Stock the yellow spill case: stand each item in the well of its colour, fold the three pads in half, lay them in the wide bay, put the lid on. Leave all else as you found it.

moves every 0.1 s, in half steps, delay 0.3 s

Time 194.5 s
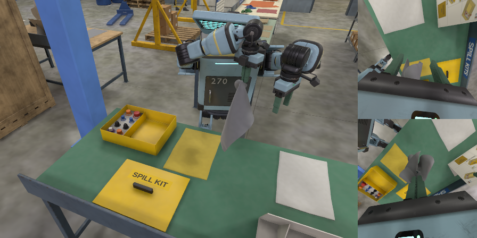C536 R572616483500600500567500426002e509597512 L603628446500600500426500433070e645600504

B500501514
hold
hold
hold
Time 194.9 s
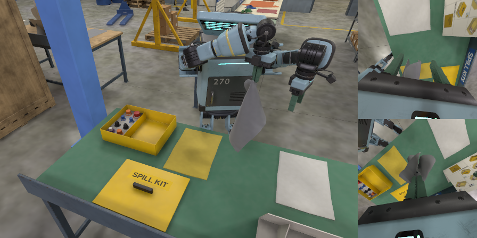C536 R583616484500600500574500432002e517597506 L617628450500600500432500426070e654600511

hold
hold
hold
hold
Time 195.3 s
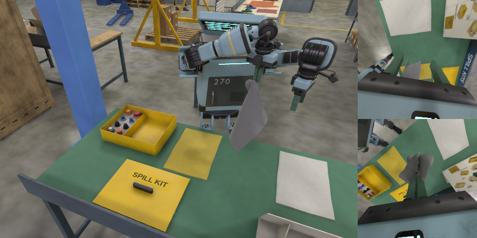C536 R583617483500600500574500433002e518597506 L618628450501600500433501426070e654600512

hold
R500502500 L500504500
R500516496503500499500e500516488 L500520496503500499500e505518489
R501538491504500500500e497536475 L501542494504500500500e515542476
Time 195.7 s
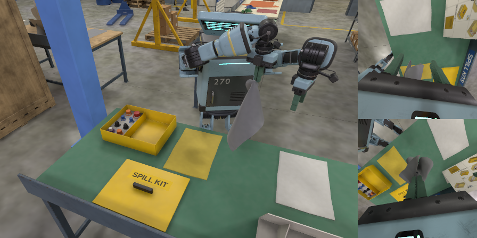C536 R584616484500600500574500433002e518597506 L618628450501600500433501426070e654600512

R499554490e493552465 L500560493e526560469
R500548496e490546470 L501550494500500500500e529556475
R501542503500500500500e491542476 L501540503e524552480
R500534507e495536481 L500532507e519544484
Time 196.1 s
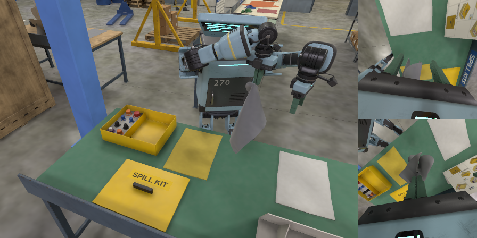C536 R584621483500600502574501433002e518601503 L618634450501600502433502426070e655605509

R500526504e496528488 L500522504e514536488
R499532502e497534486 L499532502e511546486
R499530502e497534489 L500530500500500500500e510544487
R501526503497498501500e498530492 L500526500e508542491
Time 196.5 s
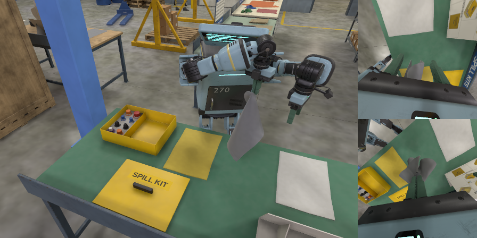C536 R584631482500600502574502433002e516611497 L618644449501600502433502426070e661616505

R500528504e500532493 L500528504e509544489
R501524505498500499500e499528495 L500522504497500501500e507538492
R500518504498500499500e501526498 L501514503e503532495
R500506504 L501502503498500499500e498516496
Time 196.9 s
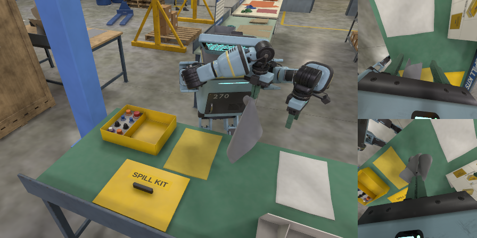C536 R584638482500600502574501433002e515618495 L618651449501600502433502426070e663626502

R501496503
hold
R499504497500500500500
hold
